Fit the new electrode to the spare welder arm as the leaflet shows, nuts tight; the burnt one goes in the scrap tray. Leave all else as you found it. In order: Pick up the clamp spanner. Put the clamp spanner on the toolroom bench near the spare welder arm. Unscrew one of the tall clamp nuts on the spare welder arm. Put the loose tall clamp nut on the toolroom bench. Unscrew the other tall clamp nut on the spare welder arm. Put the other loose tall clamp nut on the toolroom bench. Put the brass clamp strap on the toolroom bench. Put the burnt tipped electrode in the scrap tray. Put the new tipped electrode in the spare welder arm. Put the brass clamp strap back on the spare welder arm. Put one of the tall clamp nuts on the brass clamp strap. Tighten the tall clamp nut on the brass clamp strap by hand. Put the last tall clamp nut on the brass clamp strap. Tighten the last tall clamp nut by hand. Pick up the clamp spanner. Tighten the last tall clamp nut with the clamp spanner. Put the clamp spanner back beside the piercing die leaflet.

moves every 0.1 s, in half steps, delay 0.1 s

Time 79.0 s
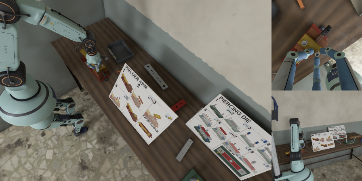C561 R443702412500600500442500418021t500482646i516509647m484509646e382583389

hold
Rt500504500i495498500m504498500
Rt500504500i495497499m504498500
Rt500504500i499500499m504498500
Rt500504500m500500501
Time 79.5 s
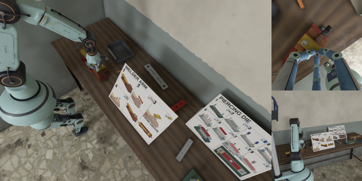C561 R443702412500600500442500418011t500488647i512507647m488507647e382583389

Rt500501499i496498498m503499498
Rt500504498i491494496m507496496
R500500500500492500500t500506497i489493495m509494495
R500500500500452500500t500506497i490494495
R501500502500408500500m508496495
R501500502500388500500m510496495
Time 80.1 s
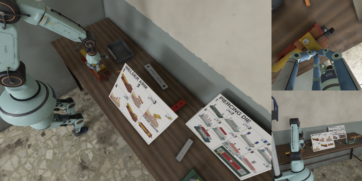C561 R443702412500600500464500407008t500489646i511507646m488506646e382583389

R500500500502384499500t500507496i490493494m511496494
R500498500503384501500i489492493m513495493
R500498500501384502500t500508496i489491493
R500500500500384500500
R500500500502382499500
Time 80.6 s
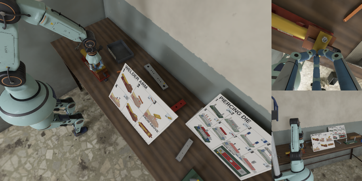C561 R443702412500600500566500425008t500489646i510507646m488506646e382583389

R501498502502384499500
R501498502500384500500
R501500502500384500500
R503500501501384502500
R503498501501384502500
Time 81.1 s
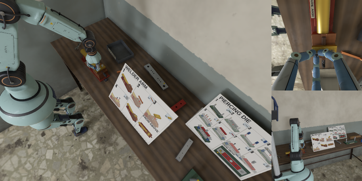C561 R443702412500600500597500523008t500488646i510506646m488505646e381583389

R501498502500382500500
R501498502502382499500
R501500502502384499500i490493494m513497493
R501500502500384500500
R501498502500382500500
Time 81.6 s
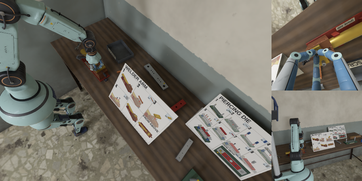C561 R443702412500600500524500597008t500488646i510505646m489505646e382583389

R501498502500382500500
R501500502500384500500
R501500502500384500500t500510495m511495495
R501498502501382502500
R501500502503382501500
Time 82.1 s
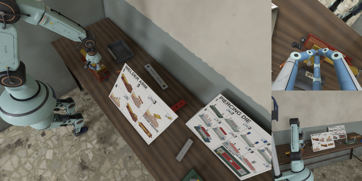C561 R443702412500600499425501566008t500488646i511505646m490506645e381583389

R501500502502390499500
R501500502500432500500
R501500502500476500500
Ri487494493m509494494
hold
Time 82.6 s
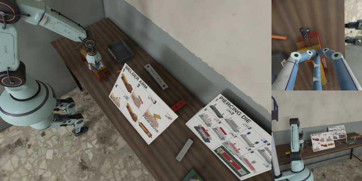C561 R443702412500600500400500508008t500488646i512505647m491507646e381583389

Rt500507496i490495495m507495496
Rt500502499i497498499m503498499
Rt500499500i501500500m499501500
Rt500497500i503501500m497502500
Rt500495500i504502500m496502500
Ri503502499
Rm498501500
Rm498500500
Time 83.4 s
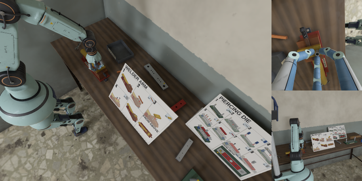C561 R443702413500600500400500509018t500483646i516508647m487509646e381583389

R499500498500508500500t500499500i500501500
R500500500500548500500
R500500500500592500500
R500500500498614501500m499500500
R500500500498616501500
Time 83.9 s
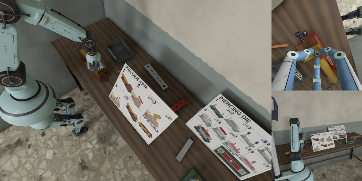C561 R443702412500600500415500552020t500482646i516509646m485509646e381583389

R500500500500616500500
R500500500499616498500
R500500500498618501500
R498500501498618501500
R500500500500616500500
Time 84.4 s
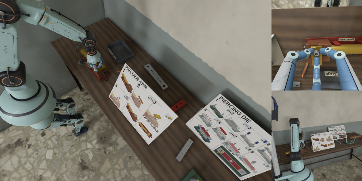C561 R443702412500600500507500600020t500482646i516509646m484509646e382583389

R500500500500616500500
R500500500500616500500
R500500500500616500500
R500500500500616500500
R500500500498616501500
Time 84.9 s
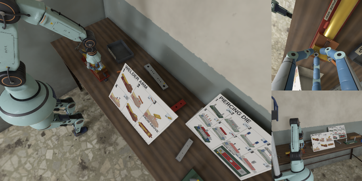C561 R443702412500600500592500540020t500482646i516509646m484509646e382583389

R500500500498618501500
R500500500499616498500
R500500500499616498500
R500500500500618500500
R500500500500618500500
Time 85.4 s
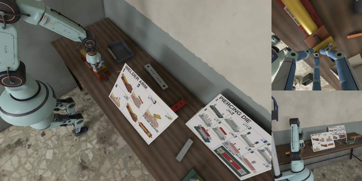C561 R443702412500600500585500447020t500482646i516509646m484509646e381583389

R500500500500618500500
R500500500498616501500
R500500500498616501500
R500500500499616498500
R500500500499610498500
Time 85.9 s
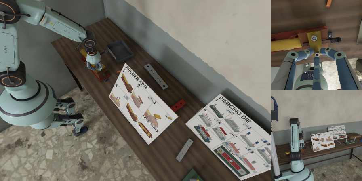C561 R443702413500600500480500402020t500482646i516509646m484509646e381583389

R500500500500568500500
R500500500500524500500
hold
hold
Rt500504500i496498500m503498500
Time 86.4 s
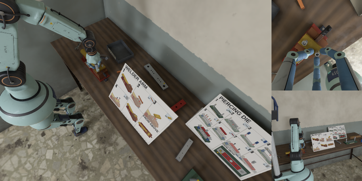C561 R443702412500600500442501418020t500482646i516509646m484509646e381582389

hold
Rt500504500i496498500m504498500
Rt500504500i496498500m504498500
Rt500504500i496498500m504498500
Rt500504500i500500499m500501500
Rt500501500i497499499m502499499
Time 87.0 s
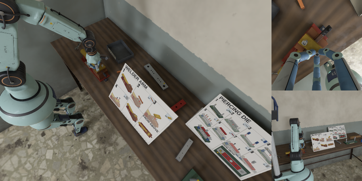C561 R443702412500600500443501418011t500488647i512507647m488507647e381582389

Rt500504498i492496496m507496496
Rt500507495i487493493m512493493
Rt500509495i486492492m513492493
R500500500500492500500m512493493
R500500500500454500500i487493493
R500500500500412500500
R500498500500392500500
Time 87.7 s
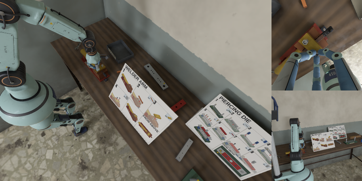C561 R443702412500600500463500407008t500489646i511507646m489505646e381583389

R500498500501388502500
R501500502501388502500
R501500502502386499500
R500498500502388499500i489492494m513496494
R500498500500388500500
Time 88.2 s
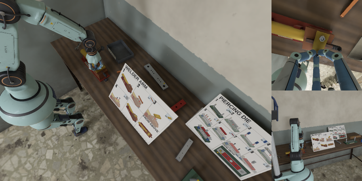C561 R443702412500600500553500415008t500489646i510507646m488505646e381583389

R501500502500388500500
R503500501501388502500i490491493m514496493
R502500499501388502500
R503500501502388499500
R501500502502386499500
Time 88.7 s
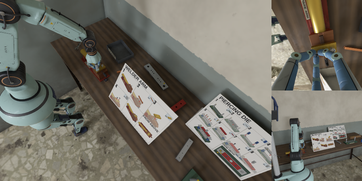C561 R443702412499600500599501514008t500488646i510506646m488505646e381583389

R501500502500386500500
R501500502500388500500
R501500502500388500500
R501500502500388500500
R501500502501388502500
